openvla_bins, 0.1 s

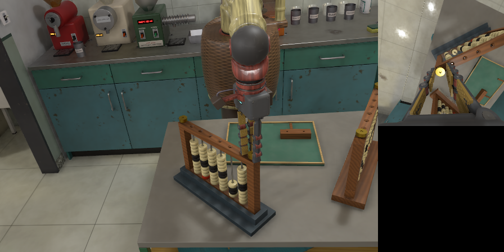R 161 62 843, 13 82 55, -29 -50 81, 30. Base. Camera 781, -12 -83 -54

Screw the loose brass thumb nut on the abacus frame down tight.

128 128 128 122 93 105 58 128 128 128
